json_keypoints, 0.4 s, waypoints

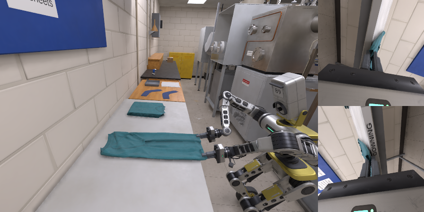R 552 -103 859, 96 -1 -26, -26 1 -97, 5. L 565 99 859, 97 -2 -25, 25 -1 97, 7. Base. Camera 867 801 1501, -1 -91 -41, -100 -1 4
{"right": {"points": [436.7, -101.3, 890.1, 555.7, -102.9, 870.7, 549.2, -102.7, 846.6]}, "left": {"points": [448.9, 101.1, 889.2, 568.4, 99.0, 871.9, 561.5, 99.2, 845.4]}, "base": [0.0, 0.0, 0.000]}

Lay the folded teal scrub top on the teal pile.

{"right": {"points": [423.8, -101.7, 893.0, 542.2, -103.2, 871.1, 536.9, -103.1, 851.8]}, "left": {"points": [436.8, 101.0, 892.9, 555.8, 99.1, 873.0, 549.0, 99.2, 848.5]}, "base": [0.7, 0.1, 0.000]}
